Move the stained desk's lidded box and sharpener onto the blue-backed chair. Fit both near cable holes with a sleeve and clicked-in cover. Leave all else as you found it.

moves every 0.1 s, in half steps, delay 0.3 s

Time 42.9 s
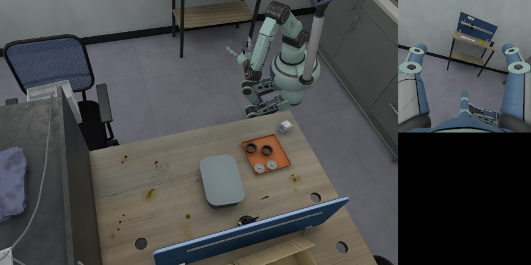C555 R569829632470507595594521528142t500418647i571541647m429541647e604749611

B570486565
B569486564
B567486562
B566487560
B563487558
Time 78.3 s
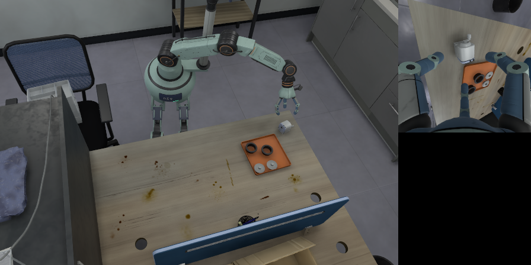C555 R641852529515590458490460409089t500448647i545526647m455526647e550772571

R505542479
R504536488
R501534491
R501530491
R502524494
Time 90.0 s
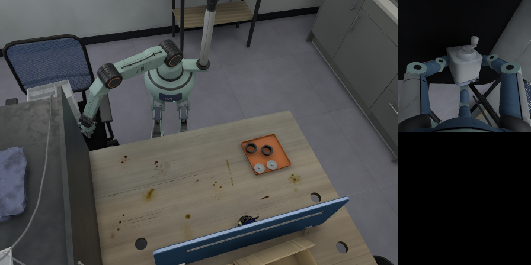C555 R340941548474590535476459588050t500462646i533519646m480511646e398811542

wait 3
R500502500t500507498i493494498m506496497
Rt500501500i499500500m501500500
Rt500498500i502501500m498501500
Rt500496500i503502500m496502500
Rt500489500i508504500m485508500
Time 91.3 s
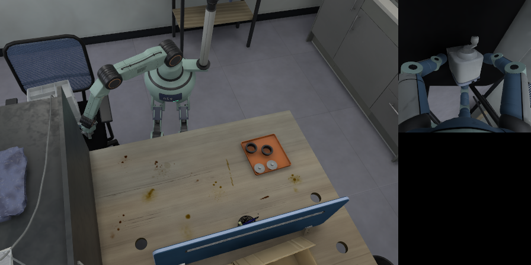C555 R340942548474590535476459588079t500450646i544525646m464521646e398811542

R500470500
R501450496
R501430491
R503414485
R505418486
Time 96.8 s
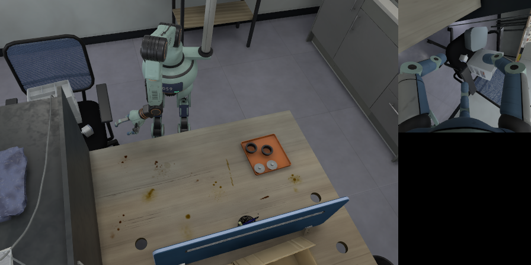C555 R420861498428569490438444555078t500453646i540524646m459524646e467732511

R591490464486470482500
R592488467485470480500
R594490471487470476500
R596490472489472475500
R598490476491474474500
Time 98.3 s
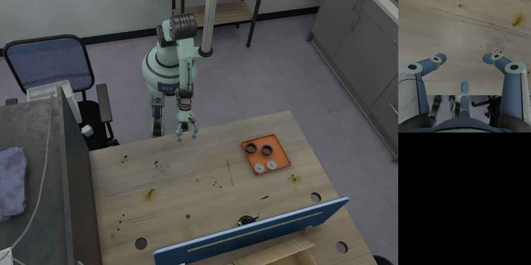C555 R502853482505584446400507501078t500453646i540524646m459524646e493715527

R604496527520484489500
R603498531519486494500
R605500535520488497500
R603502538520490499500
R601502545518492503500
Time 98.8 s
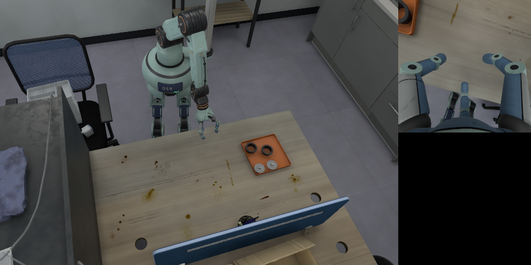C555 R531852490523590462403520487078t500453646i540524646m459524646e502712533

R599502551517494504500
R600502556515498506500
R600500563514498508500
R592498568513498509500
R582500568510500510500
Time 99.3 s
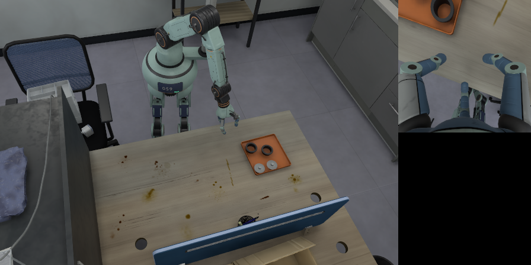C555 R561853503523596482403520484078t500453646i540524646m459524646e518715540

R570500560509500509500
R549498545507500505500
R528498527506500502500
R512498511
R502500501500500500500
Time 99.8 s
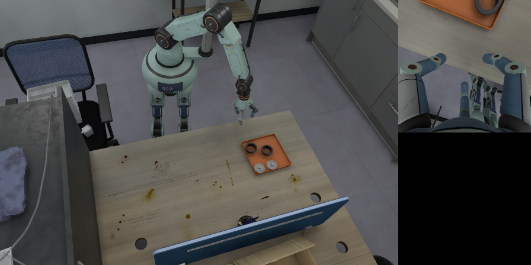C555 R582852520515598490402513485078t500453646i540524646m459524646e531718549

hold
R500500500
hold
B502499501
B509497504
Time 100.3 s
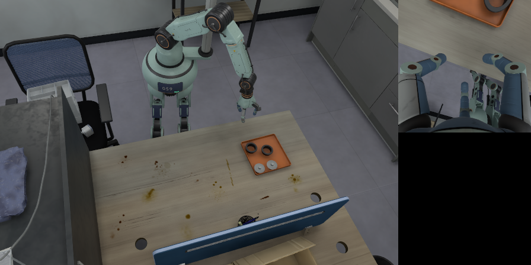C555 R583852521514599491402513485078t500453646i540524646m459524646e531719550

B520494510
B533491516
B544489521
B551487525
B557485528
B560484529
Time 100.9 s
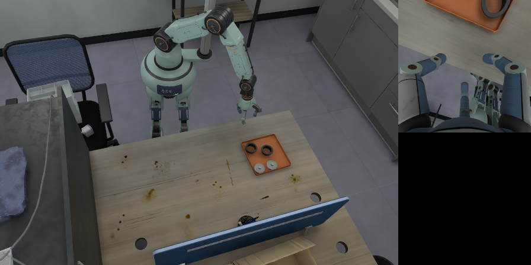C555 R583852517514599491402513482078t500453646i540524646m459524646e531719544

B561484529
B559484529
B554486527
B547488524
B539490519
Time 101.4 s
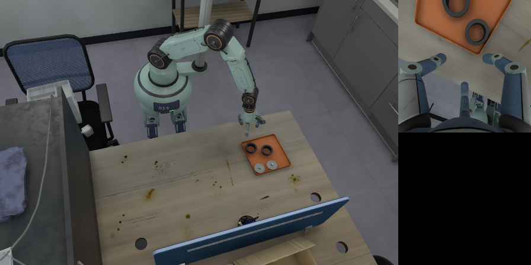C555 R585852496515599493405513472078t500453646i540524646m459524646e530719518

B529492514
B517495509
hold
hold
hold
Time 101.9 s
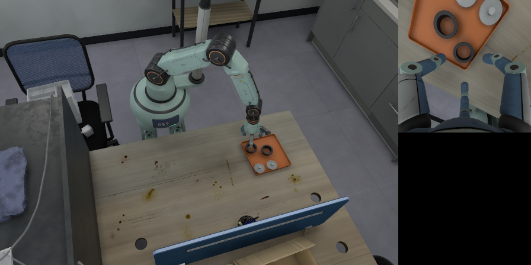C555 R589852481516599495408513464078t500453646i540524646m459524646e532719498

hold
hold
hold
hold
hold
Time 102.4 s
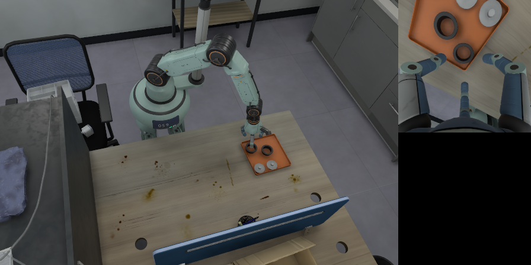C555 R589852481516599494408513463078t500453646i540524646m459524646e532719497

hold
hold
hold
hold
R500502500
R504516501501500506500
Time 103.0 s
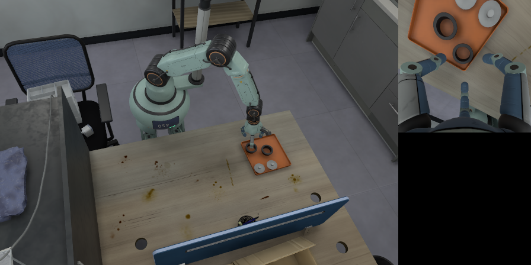C555 R589852481516599495408513463078t500453646i540524646m459524646e532719497

R510534500505500511500
R516556502507500517500
R520570502507500522500
R515564503504500515500
R506548502503500507500
R502534501
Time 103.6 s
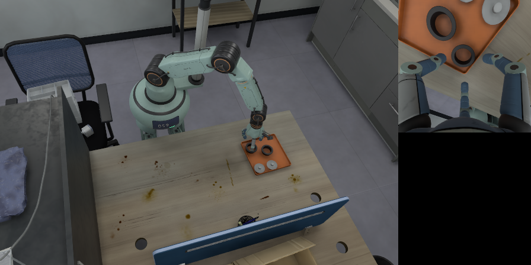C555 R591861481506600498407505464078t500453646i540524646m459524646e537726496

R500530500
R500524500500500500500
R501514498
R500506500
hold
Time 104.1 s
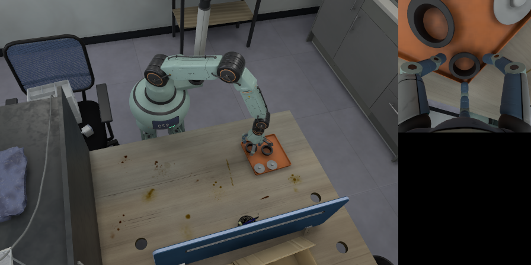C555 R592874481500600500407500464078t500453646i540524646m459524646e545739494

hold
hold
Rt500505500i496497500m504497500
hold
Rt500505500i496497500m504498500
Rt500505500i496498500m504498500
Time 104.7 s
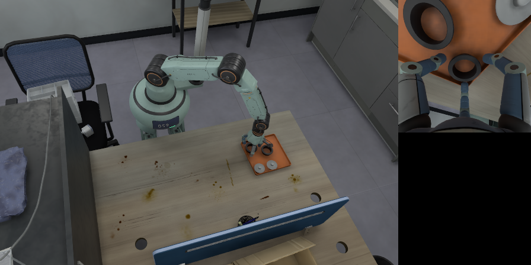C555 R592874481500600500407500464078t500453646i540523646m459524646e545740494

Rt500505500i496498500m504498500
Rt500505500i496498500m504498500
Rt500505500i496498500m504498500
Rt500501500i499500500m501499500
Rt500505499i493496499m507495499
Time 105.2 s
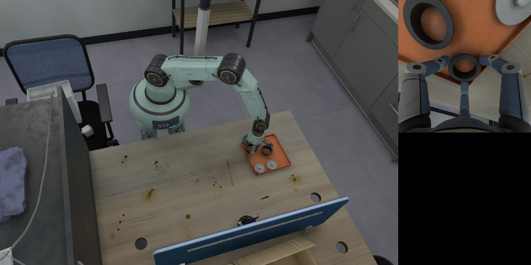C555 R592874481500600500407500464063t500461646i534520646m465520646e545740494

Rt500510497i487492496m514492496
Rt500514496i483489494m518490494
hold
R500496500i484491495
R500488500m516491495
R500476500
R500460500
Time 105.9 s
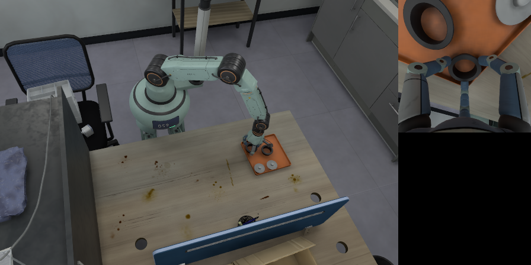C555 R592874481500600500407500464058t500463646i532518646m467519646e545740494

R499450492
R492450477500504497500
R481456454497508493500
R471462430496512488500
R460468415496516485500
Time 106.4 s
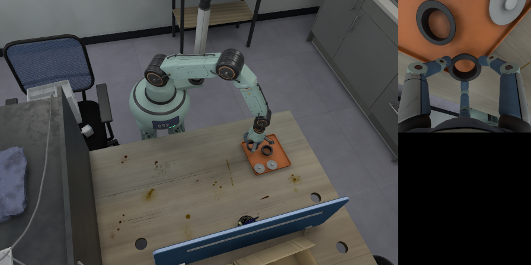C555 R592866480500600500407500464058t500463646i532518646m467519646e542734495

R454472409493518485500
R451476406492518484500
R447482409488520482500
R442488410487520481500
R439490410485520480500
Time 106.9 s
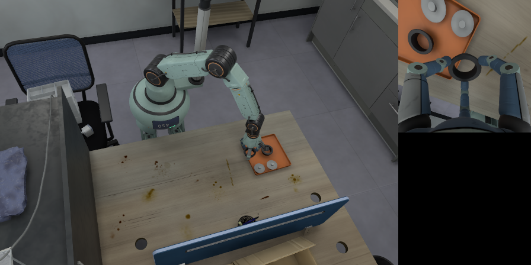C555 R584856461511599495404510475058t500463646i532518646m467519646e531724486

R436494413483522478500
R433496415481522479500
R427498416479522481500
R423498416480524483500
R421500422482526484500m515490495
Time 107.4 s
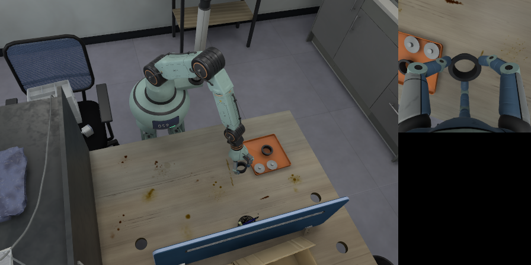C555 R566852434529593478404528494058t500463646i532518646m467519646e515718474

R419500428483526486500
R417502431485524490500
R414504434487524494500
R414506434492524497500
R415508437497524500500
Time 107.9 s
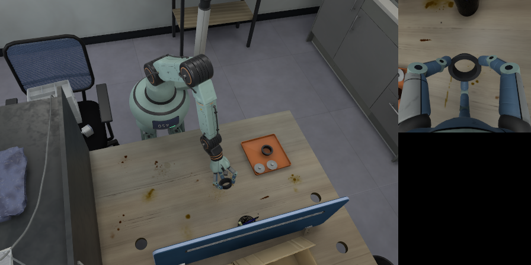C555 R548852414535583457410542507058t500463646i532518646m467519646e506719466

R415510437502526504500
R414512439508526506500
R414514439513524506500
R412514438517524507500
R412512438520522507500
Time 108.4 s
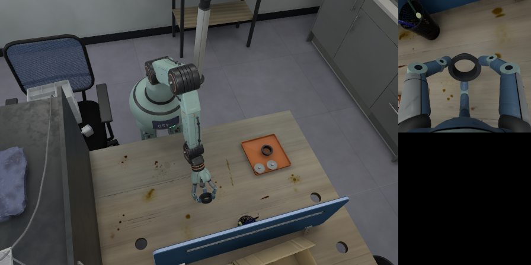C555 R521854395524581446415544528058t500463646i532518646m467519646e493722456

R412510440521522508500
R407510441524522507500
R407508441525522506500
R403508443527522504500
R403510446525522503500
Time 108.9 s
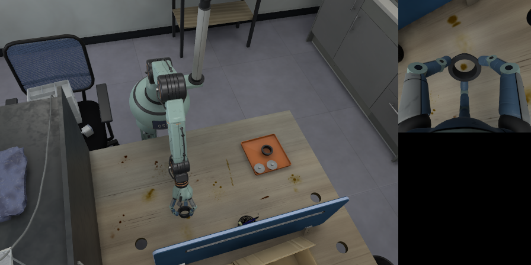C555 R497858378508591458421532553058t500463646i532518646m467519646e482728448

R403514451523522502500
R404516456524520500500
R405516462523518499500
R405518467520518499500
R421516476516516499500
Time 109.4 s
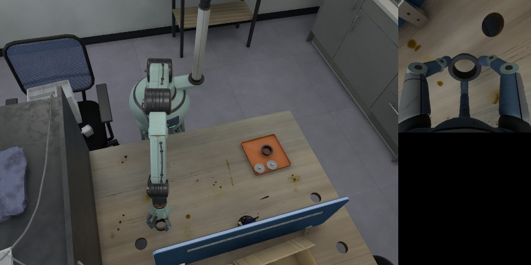C555 R472860365500598478432516572058t500463646i532518646m467519646e471738441

R446512486510510500500
R470506494504504501500
R490502497502502501500
R498500499
hold
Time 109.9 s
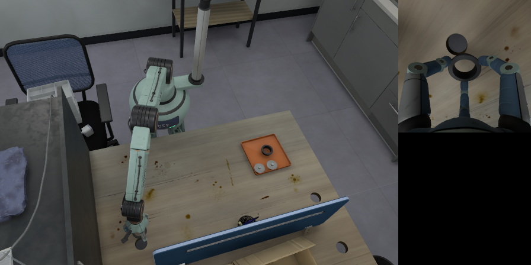C555 R450865358500600496444503583058t500463646i532518646m467519646e459757434

R500500500m516491495
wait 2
R504506491
R511514478
R516524467
R519530459
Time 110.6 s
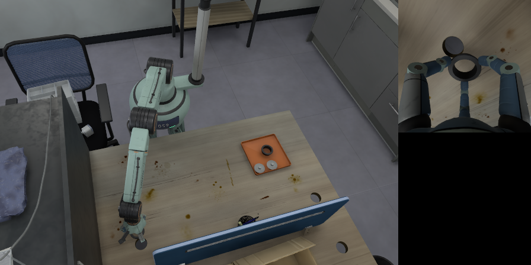C555 R448865358499600497445502583058t500463646i532518646m467519646e458758434

R513534468
R507532483500500497500
R502528494
R500522497
R498516499
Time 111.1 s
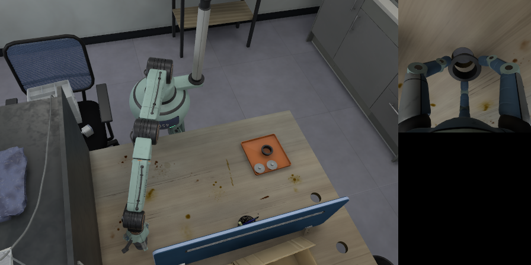C555 R452872350499600497445502583058t500463646i532518646m467519646e460778432

R500510500
R500508500
hold
hold
hold
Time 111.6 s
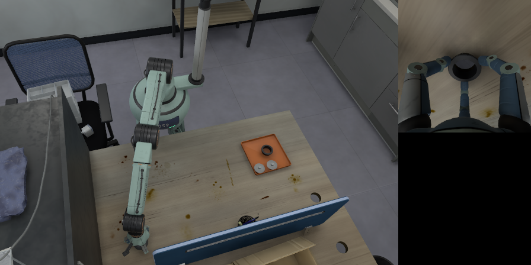C555 R452877349500600497445503583058t500463646i532518646m467519646e459783432

hold
Rt500507498i492495498m508496498
Rt500501500i499500500m501500500
Rt500498500i502501500m498501500
Rt500496500i503502500m497502500
Rt500497500m498501500
hold
R500496500499500502500t500499500
R500488500497500500500
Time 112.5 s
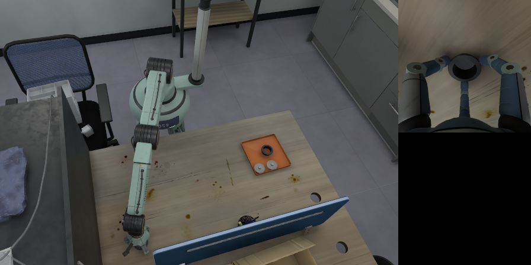C555 R452877349500600497445503583064t500461646i534520646m465520646e459783432

R500482500494500501500t500499500i501500500
R500480500494502501500
R500484500
R500494500498500499500
hold
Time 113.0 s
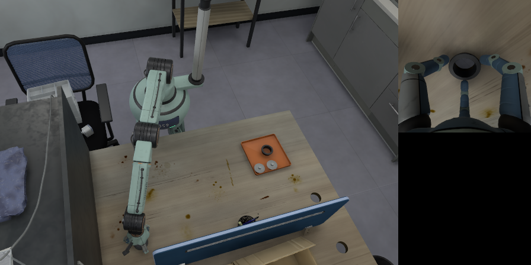C555 R452875349500600494445505583067t500458646i536520646m464521646e460775432

hold
Rt500506500i495498500m505497500
Rt500512500i490495500m510494500
Rt500512500i490494500m510494500
Rt500512500i490494500m510494500
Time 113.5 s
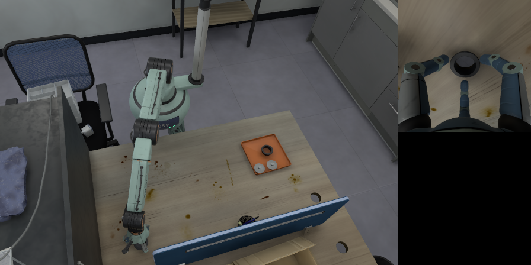C555 R452873349500600493445506583067t500458646i536520646m464521646e460774432

Rt500511500i490494500m510495500
Rt500503499i496498499m503498499
Rt500512495i485491493m515491493
Rt500503499i496498499m503498499
Rt500512496i486492494m514492494
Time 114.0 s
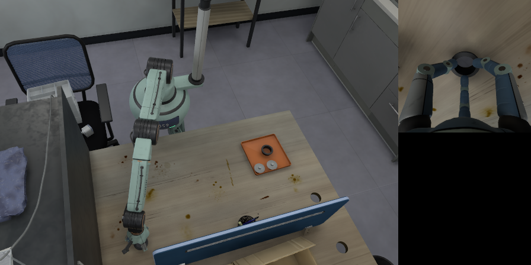C555 R452873349500600493445506583032t500477647i521512647m479512646e460774432

Rt500497503i503502504m497502504
Rt500503499i495497498m505497498
Rt500494503i507504504m494504504
hold
hold
